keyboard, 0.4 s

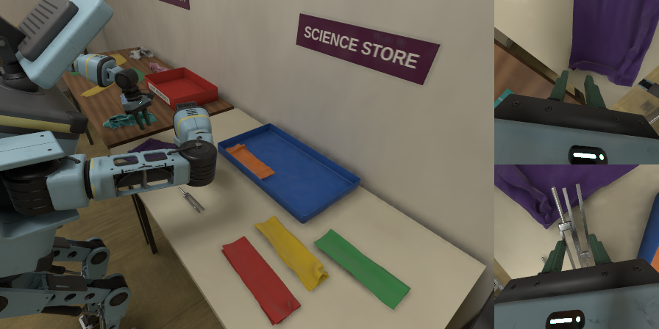R -196 659 864, 0 100 1, 73 -1 68, 45. L -439 632 1080, 19 98 -10, -42 -1 -91, 31. Base. Camera 714, 1 62 79, 100 -2 0

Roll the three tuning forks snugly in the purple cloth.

R> d39 f4 s45 e1 x6
